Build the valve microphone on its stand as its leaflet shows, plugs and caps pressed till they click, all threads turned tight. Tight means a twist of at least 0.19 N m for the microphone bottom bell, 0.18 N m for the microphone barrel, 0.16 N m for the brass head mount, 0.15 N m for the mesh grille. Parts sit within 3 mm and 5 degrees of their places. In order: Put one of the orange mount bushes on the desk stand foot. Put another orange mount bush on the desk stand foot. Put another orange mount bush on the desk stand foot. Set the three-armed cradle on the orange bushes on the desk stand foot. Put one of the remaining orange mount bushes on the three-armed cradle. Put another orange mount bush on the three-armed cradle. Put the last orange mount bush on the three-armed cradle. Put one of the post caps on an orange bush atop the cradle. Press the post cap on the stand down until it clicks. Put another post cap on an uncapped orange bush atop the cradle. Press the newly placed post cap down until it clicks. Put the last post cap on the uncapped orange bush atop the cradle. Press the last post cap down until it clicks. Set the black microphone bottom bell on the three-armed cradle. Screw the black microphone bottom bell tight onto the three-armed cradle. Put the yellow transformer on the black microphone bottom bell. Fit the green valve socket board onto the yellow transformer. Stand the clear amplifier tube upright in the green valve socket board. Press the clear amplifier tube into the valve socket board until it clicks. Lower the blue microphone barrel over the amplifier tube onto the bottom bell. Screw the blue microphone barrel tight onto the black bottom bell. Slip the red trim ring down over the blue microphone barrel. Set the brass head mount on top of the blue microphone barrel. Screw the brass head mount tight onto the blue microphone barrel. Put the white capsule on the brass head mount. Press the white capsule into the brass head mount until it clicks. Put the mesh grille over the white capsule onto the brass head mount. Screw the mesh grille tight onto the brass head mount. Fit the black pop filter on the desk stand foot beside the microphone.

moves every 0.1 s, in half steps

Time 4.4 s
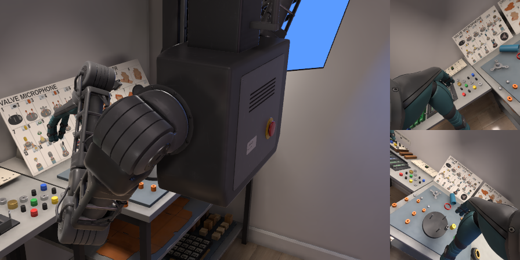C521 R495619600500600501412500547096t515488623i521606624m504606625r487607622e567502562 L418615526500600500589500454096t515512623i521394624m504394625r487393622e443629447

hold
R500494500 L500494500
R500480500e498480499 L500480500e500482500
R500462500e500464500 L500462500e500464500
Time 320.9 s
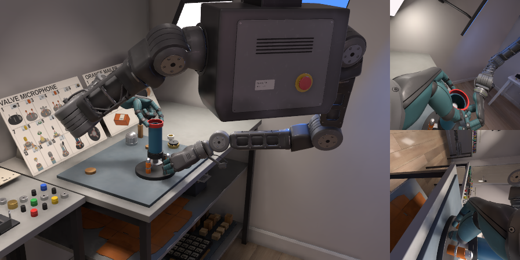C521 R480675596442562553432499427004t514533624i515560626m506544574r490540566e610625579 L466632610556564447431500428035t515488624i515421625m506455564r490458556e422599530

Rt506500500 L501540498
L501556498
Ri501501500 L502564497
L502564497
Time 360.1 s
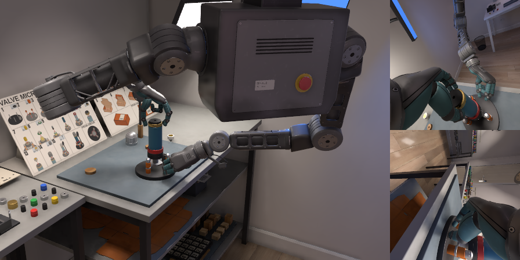C521 R480675596442562553432499427004t514533624i515561626m506544574r490540566e611626579 L467631608498600500406498465054t515488624i524419625m507420625r490459564e411585522

L502500497503396500500i500501500
Ri501501500 L504500498503400500500e498492442
L506500499501400498500t500499500e521542451
Rt506500500 L506500499501398498500e546588459
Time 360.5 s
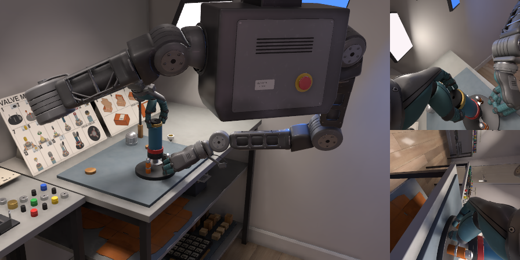C521 R480675596442562553432499427004t514533624i515561625m506544574r490540566e611625579 L468631608499600500452499412053t515487624i524420625m507420625r490460566e410584510

L503502500502394501500e557600475
L500502500502392501500
Rt506500501 L500500500502392501500
L500500500502392501500
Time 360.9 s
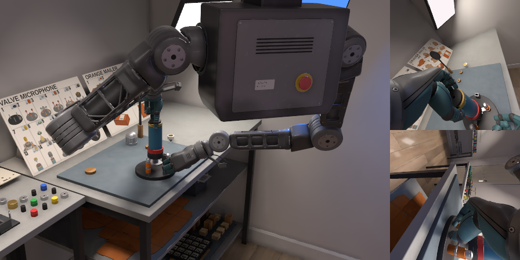C521 R480675596443562553432499427004t514533624i515561625m506544574r490540566e610625579 L467631608499600501524501403053t515487624i524420625m507420625r490460566e422602508

L503500500502390501500
L503500500499392502500
Rt506499500 L504500498499420502500
Ri502499500 L504500498499462502500
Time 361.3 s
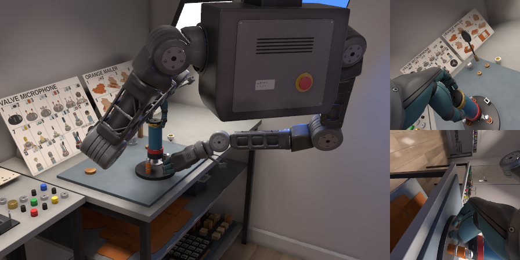C521 R481675596443562553431499427004t514534624i515562625m506544574r490540566e610626578 L468631608499600502577502436053t515487624i524420625m507420625r490460566e440618520

Rt506498500
hold
Lt500498500i500502500m500502500
Rt506499501 Lt500495500i500505500m500505500
hold
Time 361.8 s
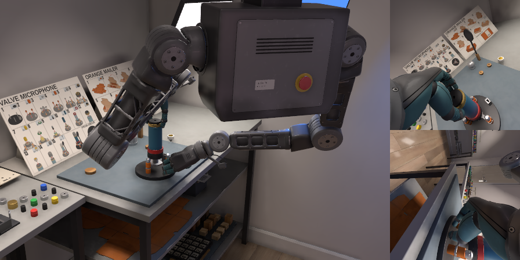C521 R480675596442562553432499427005t514533624i515561625m506544574r490540566e610625579 L468631608499600501578502437049t515485624i524422625m506422625r490460566e441618521

Lt500495500i500505500m500505500
Lt500496500i500505500m500499500
Ri501499501 Lt500499500i499501500m500501500
Lt500492499i499503500m500504499r500500498
Lt501485497i499506499m500508498r500500497
Lt501483497i499508499m500509498r500500497
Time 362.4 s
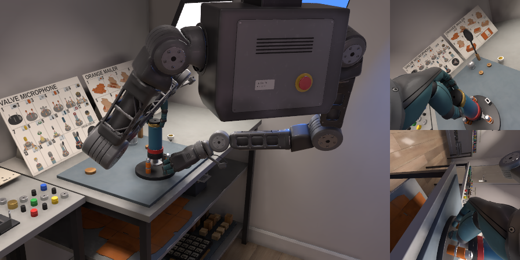C521 R480675596442562553432499427004t514533625i515560626m506544574r490540566e610625579 L468631608499600501578501437042t515481624i524425625m507424625r490460564e441618521

L501502498498530499500t501483497i499510499m499510498r500500497
L500502497498574499500r500500497e430454450
L498502496497602500500m500510498r500500497
Ri502500500 L501504496498610499500t500482496i499508498m500509498r500500497
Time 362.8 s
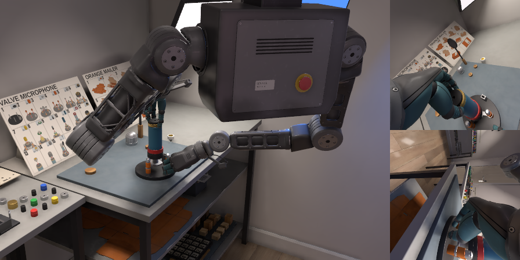C521 R480675596442562553432499427004t514533625i515560626m506544574r490540566e611626579 L467631608498600500545501411041t516481624i524426626m506425625r490460560e430611513

Rt506499500 L502504497498612499500
Ri502500499 L501504496500612497500r500499497
L500504497500610497500
L501502498500606497500e444406516
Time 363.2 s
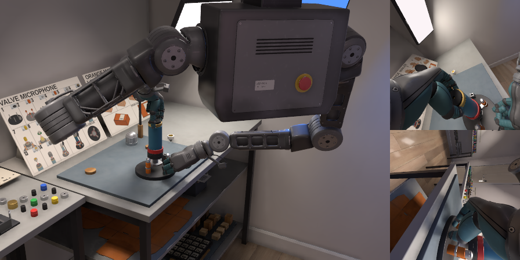C521 R480675596442562553432499427005t514533624i516561625m506544574r490540566e611626579 L468631608498600500469500405041t516481624i524426625m506425625r490459557e415593507

L498504499498602499500r500499499e454418536
L496504499498598499500e475450549
L498504499498598499500
L500504500498604499500
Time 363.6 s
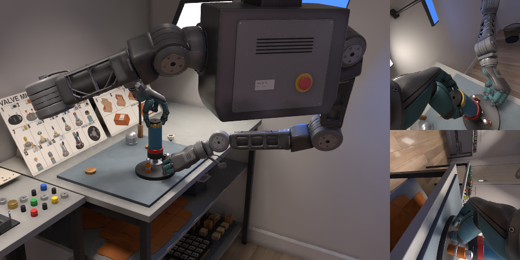C521 R480675596443562553431499427005t514533624i516561625m506544574r490540566e610626578 L467631608498600501415499447041t516481624i524426625m506425625r490458556e409582515

Ri501499501 L503504500497610500500
L503504500497612500500t498482497r500499500
L501504498497612500500
L501504498497614500500
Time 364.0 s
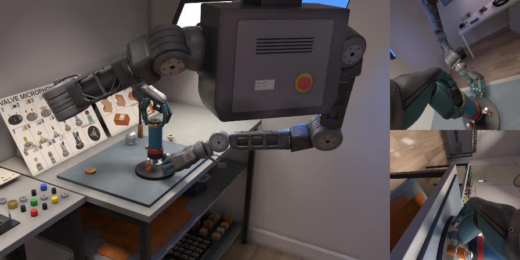C521 R480675596442562553432499427005t514532624i516560626m506544574r490540566e610625579 L467631608499600501402499521041t515481625i524426625m506425625r490457556e415589532

L503504500497602500500
Ri501501500 L503504500497562500500
hold
hold
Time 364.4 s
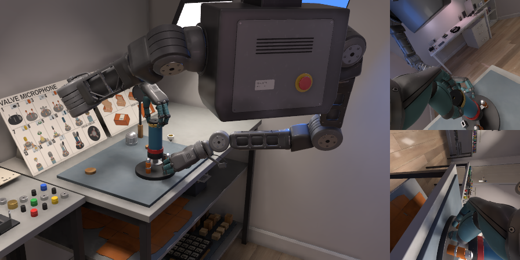C521 R480675596442562553432499427005t514532624i515560625m506544574r490540566e610625579 L467631608500600501422499563041t515481625i524427625m506425625r490457556e420590543

Rt506500500 L503504500499500502500
Rt506500501 Lt500488498i500505499m501505499
Lt500497500i500501500m500501500
L504504498499496502500t500502500i500498500m500499500
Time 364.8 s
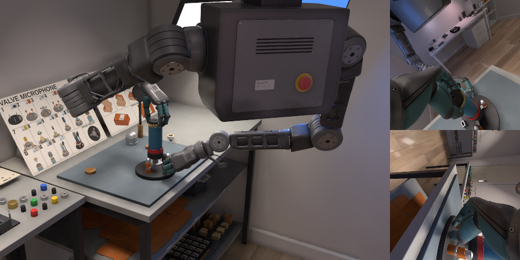C521 R480675596442562553432499427004t514533624i515561625m506544574r490540566e611625579 L467631608499600501422499563042t515482625i524426625m506425625r490457556e420590544

L504504498499488502500t500504500i500496500m499497500
L503504500500470500500t500506500i500494500m500495500r500500501
Rt506499500 L501502498500438500500r500502505
L501500496502408501500t500502500r500501505e466488424
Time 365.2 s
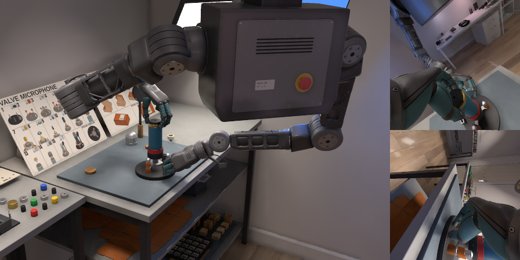C521 R480675596443562553431499427004t514534625i515562626m506544574r490540566e610626578 L467631608499600500410499544053t515488625i524420625m506420625r490458558e418590539

L501500496502394501500t500499500r500501505
Rt506499500 L501500498503392500500r500501505
L501502498501392498500r500501504
L502502497501392498500r500501503
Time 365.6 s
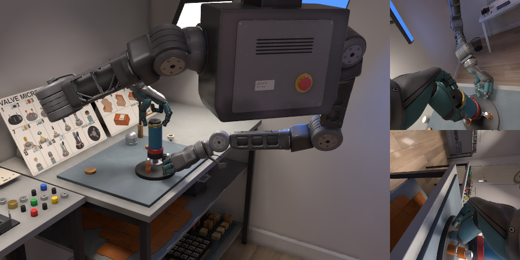C521 R480675596442562553432499427005t514533624i515561625m506544574r490540566e611626579 L467631608498600500404498471053t515487625i524420625m506419625r490459564e411585521

L504500498503396500500
L506500499503400500500e501500444
L506500499503402500500e526550450
L505502496501398498500e541574463
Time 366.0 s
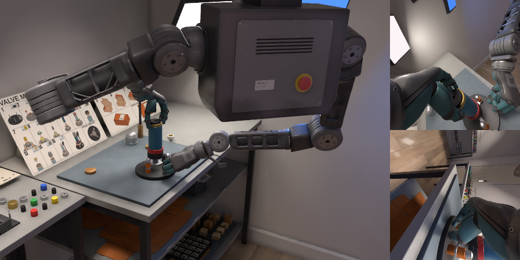C521 R480675596442562553432499427005t514533624i515561625m506544574r490540566e611625579 L468631608498600500447499415053t515487625i524420625m506419625r490460566e411586509

L501500498503394500500
L500500500502392501500
Rt506500501 L502500501502390501500
L503500502500390500500
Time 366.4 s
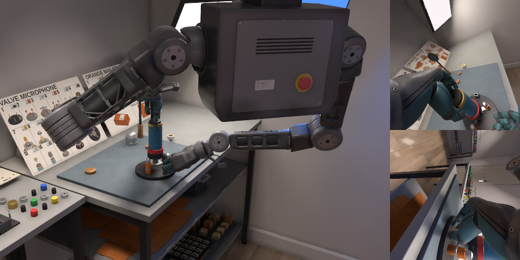C521 R480675596442562553432499427005t514533624i515561625m506544574r490540566e610625579 L467631608499600501519501402053t515487625i524420625m506419625r490460566e422602509

L502500501500390500500
L503500500499396502500
L504500498499430502500
L504500498498470503500
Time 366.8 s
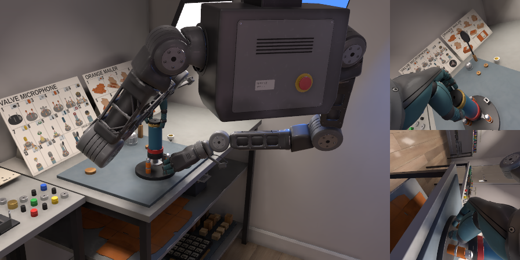C521 R481675596443562553431499427004t514534624i515562626m506544574r490540566e610626578 L468631608500600502576501435053t515487625i524420625m506419625r490460566e439617520

Ri502499500 L501502496
Rt506498500
hold
Ri502499500 L501502498500500500500
Lt500495499i500505500m500505500
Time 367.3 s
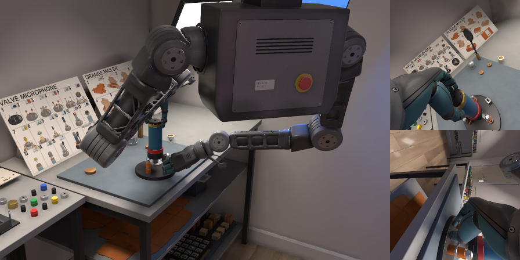C521 R480675596442562553432499427005t514533624i516561625m506544574r490540566e610626579 L467631608499600501578502437053t515487625i524420625m506419625r490460566e440618522

hold
Lt500495500i500505500m500505500
Ri501499501 Lt500501500i500505500m501505500
Lt500498500i499501500m500501500
Lt501490499i499503500m500503499r500500498
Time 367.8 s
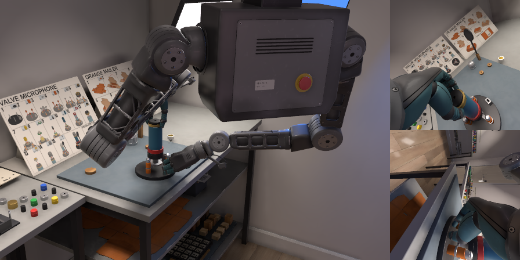C521 R480675596442562553432499427005t514532624i516560626m506544574r490540566e610625579 L467631608498600501578502437044t515484624i524425625m506425626r490460566e440617521

Rt506500501 Lt501483497i499505499m500506498r500500497
Ri501501500 Lt501483497i499508499m500508498r500500497
L501502498498520499500t501483496i499510498m500510497r500500497
Rt506500500 L500502500498564499500t501483497r500500497
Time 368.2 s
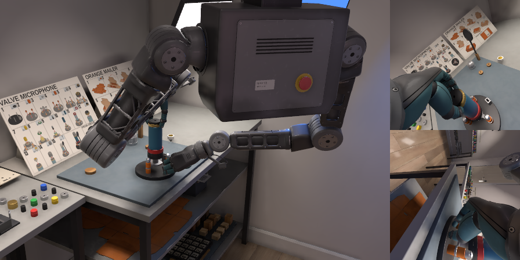C521 R480675596442562553432499427004t514533625i515561626m506544574r490540566e611625579 L468631608499600500575501434041t515481624i524425625m506425625r490460562e439617521

L500502497498600499500r500500497e407428434
L499502494498614499500m500509498r500500497
L500502497498616499500
L501502498500614497500t500482496r500499498
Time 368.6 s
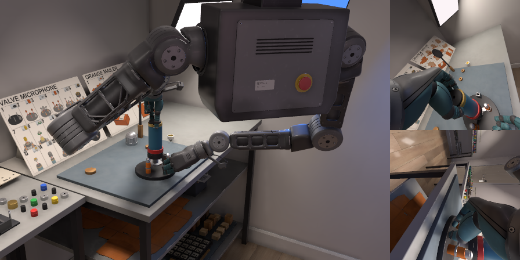C521 R480675596442562553432499427004t514533624i515561626m506544574r490540566e611626579 L467631608498600500510500401041t516481624i524426625m506425625r490460558e420601509

L501502498500610497500e435400488
L501502498500602497500e443402511
L500502497500596497500r500499499e459420530
L497502498498594499500e479458539
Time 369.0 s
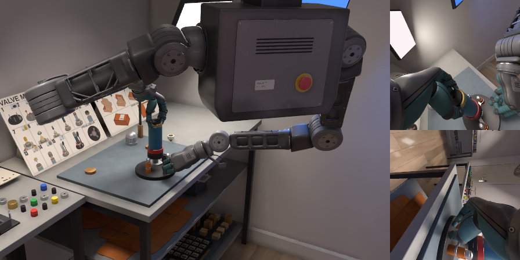C521 R480675596442562553432499427004t514533624i515561626m506544574r490540566e611626579 L467631608498600501441499419041t515481624i524426625m506426625r490459557e409582510

L498502499498596499500
L501504498498600499500t500483497r500499499
L501504498498608499500
L500502497497614500500
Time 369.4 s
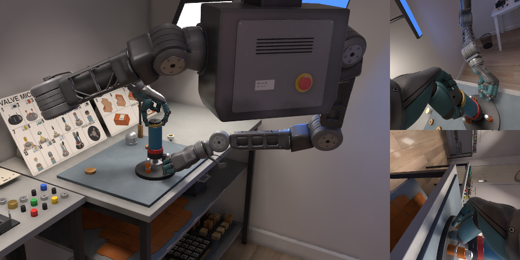C521 R480675596442562553432499427004t514533624i515561626m506544574r490540566e611626579 L467631608499600501403499476041t516481624i524426625m506425625r490457556e411585521

Ri502501499 L501502498497618500500
L501502498497598500500
L501502498499554502500
hold
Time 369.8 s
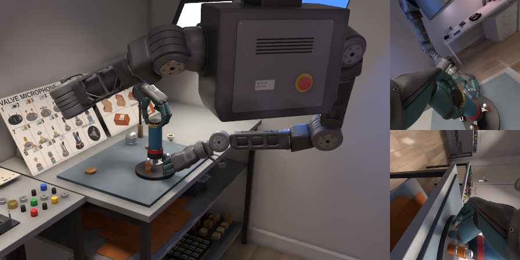C521 R481675597443562553431499427004t514534624i515563625m506544574r490540566e610626578 L467631608500600501408499539041t515482624i524426625m506426625r490457556e417589537

Ri501498501 L500502497499502502500
Rt505498501
Ri501497501
Lt499490498i500505499m500505499
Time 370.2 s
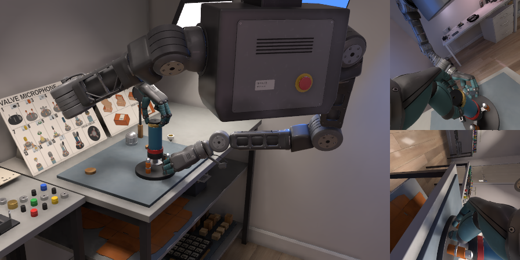C521 R480675596442562553432499427004t514533624i515561626m506544574r490540566e610626578 L467631608499600500408499540041t515481624i524426625m506426625r490457556e417589538

L501502498500498500500t500499500i500501500m500501500
L501502498500494500500t500502500i500498500m500498500
Ri501500499 L501502498500488500500t500504500i500496500m500496500
L501502498502468501500t500505500i500494500m500494500r500501502
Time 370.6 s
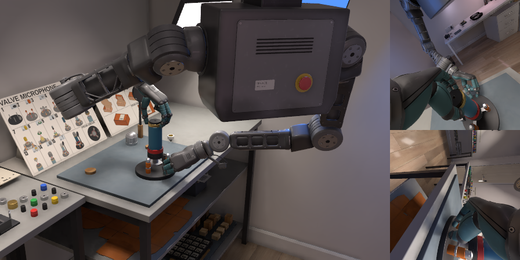C521 R480675596442562553432499427004t514533624i515561625m506544574r490540566e611626579 L467631608499600500406499534048t515485624i524422625m506422625r490457556e416589537

L502502497502438501500i500495500r500501505
L501500496500416500500t500502500i500498500r500503506e471478427
Ri502498500 L502500497500408500500r500502506
Rt506498500 L501500498503406500500r500501505
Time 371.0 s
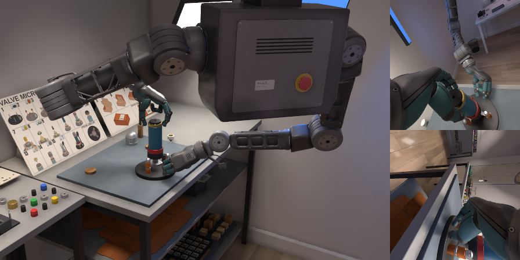C521 R480675596443562553431499427004t514533624i515561625m506544574r490540566e611626578 L467631608498600500403498476054t515488624i524419625m506419625r490460563e412586524

L504500498503406500500
L503500500501406498500r500500502
L504500501501408498500
L506500499501422498500e501502464
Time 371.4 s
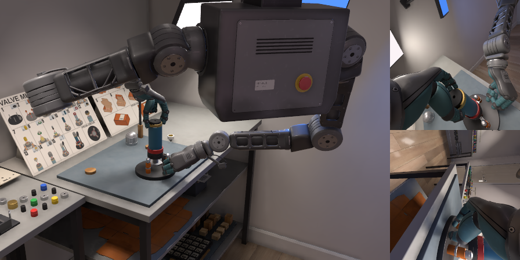C521 R480675596442562553432499427005t514532624i516561625m506544574r490540566e610626579 L467631608498600500437499422054t515488624i524419625m506419625r490460566e408580512

Rt506499501 L504498498501454498500
L503500500501484498500
hold
Rt506499501
Lt500495500i500505500m501505500
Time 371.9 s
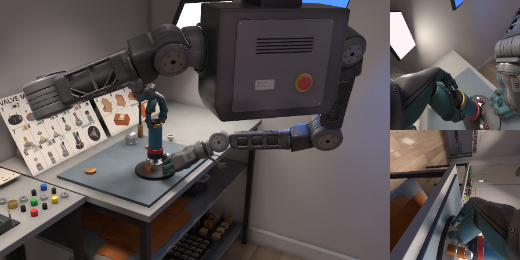C521 R480675596443562553432499427005t514533624i515561625m506544574r490540566e610625578 L468631608499600501447500415054t515488624i524419625m506419625r490460566e409581510

L501502498
Lt500495500i500505500m500505500
Lt500501500i500505500m500505500
Li500505500m500505500
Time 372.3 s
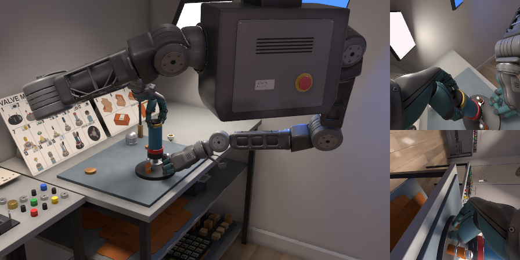C521 R480675596443562553431499427004t514533624i515561625m506544574r490540566e610625578 L468631608499600501447500415046t515485625i524426625m506425625r490460566e409581510

Li500501500m500499500
Lt501491499i499501500m500502499
Lt501483498i499506499m500506498r500500497
Lt501477496i499510498m499511497
Lt501479496i499511498r500500497
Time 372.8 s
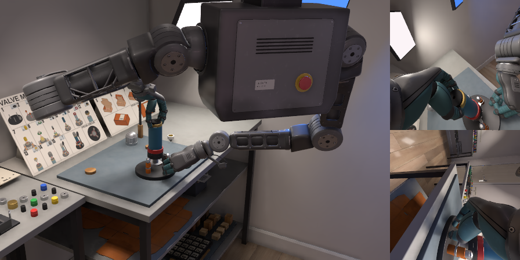C521 R480675596443562553431499427004t514533624i515561625m506544574r490540566e610626578 L468631608499600501447500415042t515483624i524427625m506425625r490460563e409581510

L501502498500512500500t502478496i499512498m500512497r500500497
Ri502498500 L501502498499544502500
L501502498499574502500r500500497
L501502498498588499500t501478495r500499497
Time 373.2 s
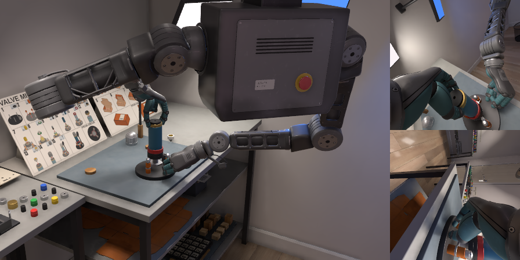C521 R480675596443562553431499427004t514533625i516561625m506544574r490540566e610626578 L467631608498600501421499438041t516483625i524427625m506426625r490460560e409581513

L500502497498588499500
Rt506498500 L501502498498590499500
L502502497499590502500t497479495m500510497r500499498
L501502496499590502500
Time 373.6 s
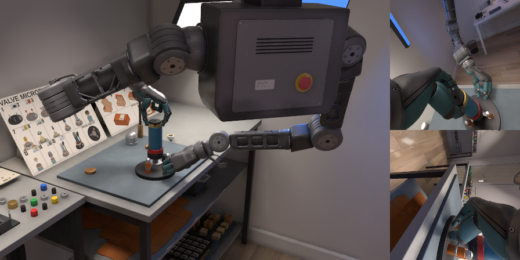C521 R480675596442562553432499427005t514533624i516561625m506544574r490540566e610625578 L468631608499600501400499495040t519482624i524426626m506428625r490459557e412587525

Ri501498500 L501502496499578502500i499513497
L499502494497546500500t494480495i499514497m501507498r500499499
hold
Lt490479495
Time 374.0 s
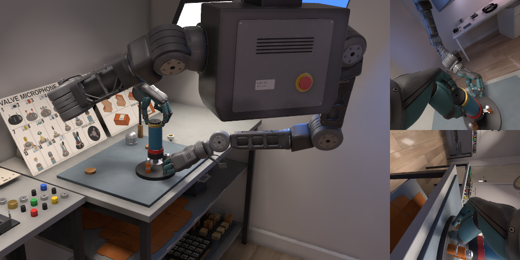C521 R481675596442562553432499427004t515534624i515562626m506544574r490540566e610625579 L468631609500600501402499522039t521481624i523425626m505430624r490457556e416589534

L497504490499504502500
Ri502496500 Lt489480495
hold
Rt505496502i502496499 Lt490483496i500513497m501505498
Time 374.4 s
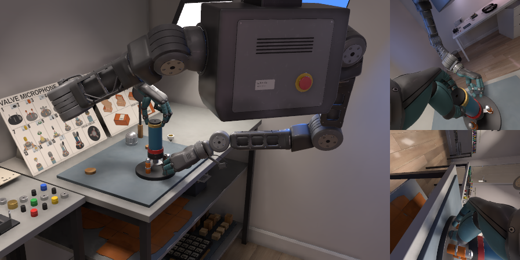C521 R480675596442562553432498427004t515534624i515562626m506544574r490540566e611625578 L468631609500600501402499522040t520481624i523425626m505429625r490457556e416589534

Ri502496499 Lt496493499i500505499m501502499
L499504492499502502500t501501500i500499500m500499500
Ri502495498 L499502492t501503500i500497500m500497500
Ri502494498 L499500492t501504500i500496500m500495500
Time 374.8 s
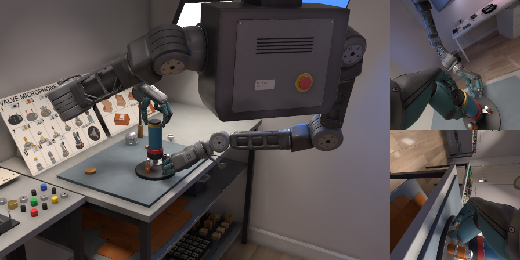C521 R480675596443562553431499427003t515535624i515562626m506544574r490540566e611626578 L468631608499600500403499522045t521484624i523422626m504426625r490457556e416589534

Lt498509500i500491500m501489500r500501504
Rt505495501 L500498500t496506500i500494500m502489500r500501505
Lt495503500i501497500r500501506
Ri502494499 Lm501498501r500501505
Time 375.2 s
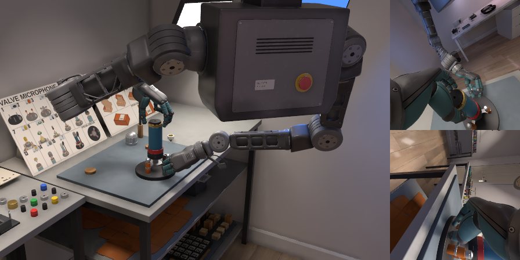C521 R480675596442562553432499427005t514532624i515561625m506544574r490540566e610626578 L467631608499600500403499523061t517490624i523416626m506415625r490459562e415589533

Lt498500500m500501501r500501505
Rt506497501
Lm500501500
Ri502495498 L503500502
Rt506498501
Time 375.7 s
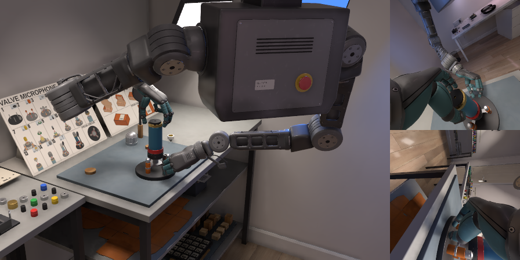C521 R480675596442562553432499427005t514532625i515561626m506544574r490540566e610625578 L467631608499600500403499523060t515491624i524416626m506416626r490460566e416589534

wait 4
Ri502493499
hold
hold
hold
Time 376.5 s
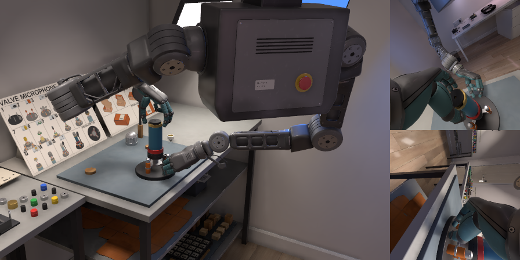C521 R480675596442562553432499427005t514532625i515561626m506544574r490540566e610626578 L467630608499600500403499523060t515491624i524416626m506416626r490460566e416589534

hold
Rt506498500
hold
Ri502494498
Ri502494498
Rt506499501
Rt506500501
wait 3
Rt506499500i502493498
hold
hold
Ri502493498
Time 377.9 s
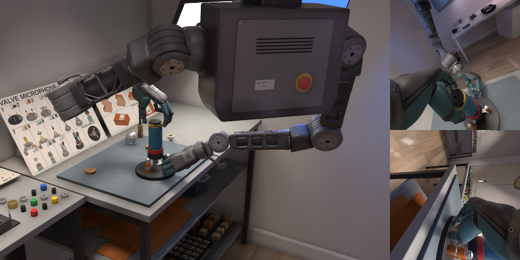C521 R480675596442562553432499427005t514532624i515561625m506544574r490540566e610625578 L467630608499600500403499523060t515491624i524416626m506416626r490460566e416589534

hold
hold
Rt506500500
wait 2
Rt506501501 L503486500
L503470500
L501458498
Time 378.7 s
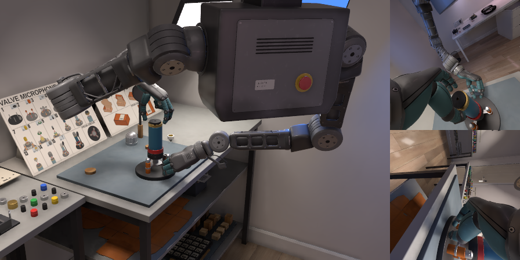C521 R480675596442562553432499427005t514533625i515562625m506544574r490540566e610625578 L468626608499600500403499523060t515491624i524416626m506416626r490460566e415588534

Ri502492498 L501460498
L500474500
Ri502491498
hold
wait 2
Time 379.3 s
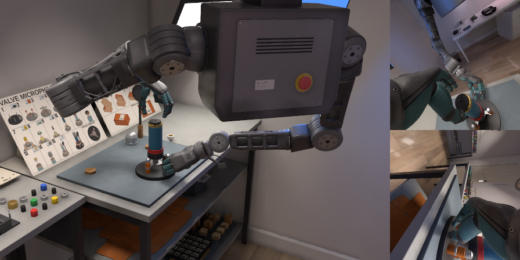C521 R480675596442562553432499427005t514533625i515561626m506544574r490540566e610626578 L467622608499600500403499523060t515491624i524416626m506416626r490460566e415587535

Rt506500500 Lt499501500i499499500m500502499
Lt500506501i498493501m499515494
Lt500513500i495485500m499533477
Ri502491498 Lt500518499i493482498m500535460
Rt506501500 Lt500515498i494487497m500522459
